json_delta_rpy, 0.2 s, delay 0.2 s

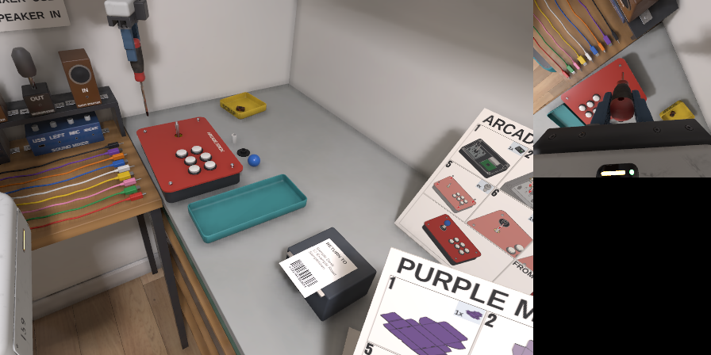R 440 495 266, 1 1 -100, 44 90 1, 31. Base. Camera 319 -346 554, 40 66 -63, 88 -48 6

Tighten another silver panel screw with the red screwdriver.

{"arm": {"position": {"x": 14.2, "y": -0.2, "z": 0.1}, "rotation": {"roll": -0.2, "pitch": -0.3, "yaw": 23.1}, "grip": 0.20}}
